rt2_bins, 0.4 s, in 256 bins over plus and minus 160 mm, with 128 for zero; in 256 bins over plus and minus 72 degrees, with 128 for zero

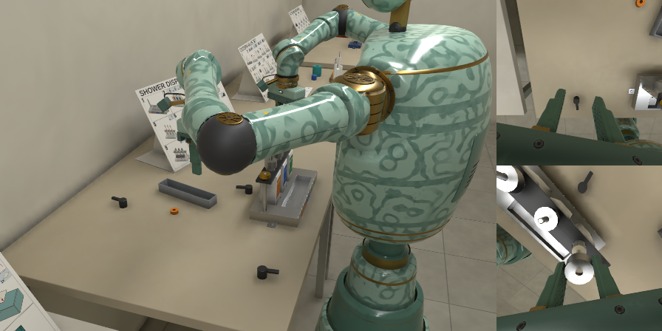R 377 -107 212, 1 0 -100, 96 -27 1, 35. L 350 338 270, 0 0 -100, 1 -100 0, 39. Base. Camera -217 1070 730, 47 -76 -45, -85 -52 0

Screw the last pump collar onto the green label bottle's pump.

0 128 128 121 128 128 128 197 128 128 128 128 128 128 164 128 128 128
